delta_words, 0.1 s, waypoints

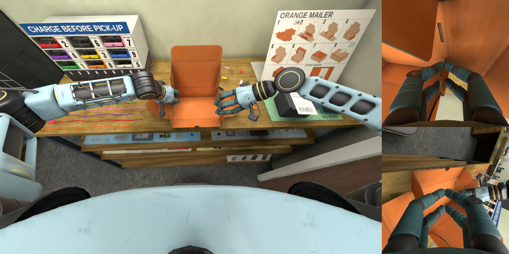R 109 399 303, -73 67 9, -68 -72 -13, 0, tips 19 -7 131, 19 6 131, -19 6 132, -19 -6 132. L -86 466 406, 24 83 50, -97 22 11, 0, tips 19 5 130, 19 -8 131, -19 -8 131, -19 5 130. Base. Camera 1353, 0 88 48, 100 0 0

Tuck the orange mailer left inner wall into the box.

R right 3 down 15 away 4 tipaway 1 open 1t500502499i500495498m500494497r500506497 L down 4 tipaway 1 open 1t500481489i500532478m500531478r500471481 B500500500
